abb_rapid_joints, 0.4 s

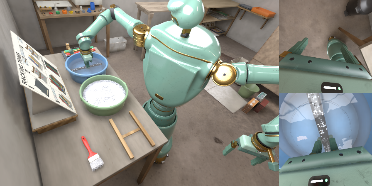R joints 87 113 -101 117 -118 78 3, 263 -545 822, 0 1 -100, -35 -94 -1, 23. L joints 42 120 -47 130 124 -76 58, 300 470 936, 1 0 -100, 34 -94 0, 110. Torso joints 254. Base. Camera 818 209 1520, -63 -33 -70, -59 79 15
T_ROB_R: MoveAbsJ [87.3,112.5,-100.9,116.7,-117.7,78.3,3.3], vmax, fine, tool0;
T_ROB_R: g_MoveTo 23.0;
T_ROB_L: MoveAbsJ [41.6,120.1,-46.7,129.7,124.3,-75.6,58.4], vmax, fine, tool0;
T_ROB_L: g_MoveTo 110.0;
Set_torso [254.2];
Set_base [0.0,0.0,0.0];

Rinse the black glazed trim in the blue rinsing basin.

T_ROB_R: MoveAbsJ [86.5,110.4,-100.2,121.1,-120.3,78.9,10.1], vmax, fine, tool0;
T_ROB_R: g_MoveTo 0.0;
T_ROB_L: MoveAbsJ [41.6,120.2,-46.7,129.7,124.3,-75.5,58.4], vmax, fine, tool0;
Set_base [0.1,0.1,0.0];
